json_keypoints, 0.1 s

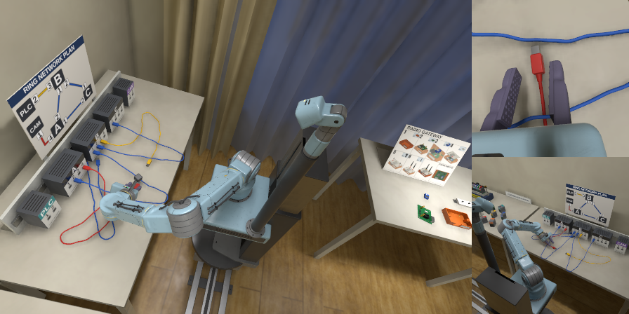R 483 139 50, -11 -81 -58, -99 13 0, 33. Base. Camera 195 689 1105, -8 -63 -77, -96 -15 22
{"arm": {"points": [496.0, 235.8, 119.5, 509.3, 135.1, 50.2, 456.7, 142.2, 50.2]}, "base": [0.0, 0.0, 0.000]}

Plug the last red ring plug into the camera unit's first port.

{"arm": {"points": [501.5, 222.1, 104.0, 514.0, 121.7, 34.8, 464.4, 128.0, 34.7]}, "base": [0.0, 0.1, 0.000]}
